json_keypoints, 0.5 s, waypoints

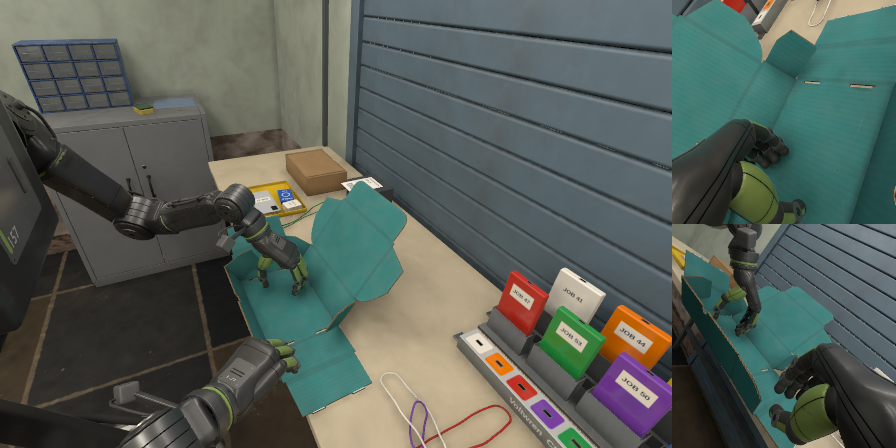R 375 -209 74, 39 29 -87, 68 54 49, 14, tips 16 34 122, 21 61 124, 4 64 125, -12 66 122, -28 69 110. L 466 35 21, -8 6 -100, -84 53 10, 54, tips 14 -13 124, 21 -83 126, 4 -81 125, -12 -81 122, -28 -83 110. Base. Camera 319 -568 592, 36 76 -55, 91 -42 2
{"right": {"points": [328.1, -244.4, 178.3, 363.1, -218.2, 65.3, 386.2, -199.9, 81.7], "thumb": [15.6, 33.8, 122.5], "index": [20.8, 61.2, 124.1], "middle": [4.1, 63.7, 124.5], "ring": [-12.4, 66.4, 121.8], "little": [-27.8, 68.7, 109.7]}, "left": {"points": [475.5, 28.1, 140.7, 435.0, 54.6, 24.8, 497.2, 15.0, 17.7], "thumb": [14.5, -13.2, 124.3], "index": [20.7, -83.4, 125.8], "middle": [3.7, -81.2, 125.4], "ring": [-12.4, -81.1, 121.9], "little": [-27.6, -83.4, 109.6]}, "base": [0.0, 0.0, 0.000]}

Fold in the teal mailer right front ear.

{"right": {"points": [325.7, -240.4, 162.6, 356.8, -216.7, 47.1, 386.4, -193.2, 68.0], "thumb": [14.9, 27.6, 124.3], "index": [20.7, 65.6, 124.9], "middle": [4.1, 66.2, 124.8], "ring": [-12.4, 66.3, 121.8], "little": [-27.9, 68.5, 109.7]}, "left": {"points": [475.0, 29.3, 126.8, 432.2, 57.1, 12.6, 491.2, 19.9, 3.1], "thumb": [14.6, -13.3, 124.3], "index": [22.0, -76.6, 125.3], "middle": [3.7, -80.6, 125.4], "ring": [-12.5, -80.9, 121.9], "little": [-27.7, -83.8, 109.5]}, "base": [-0.1, -0.1, 0.000]}
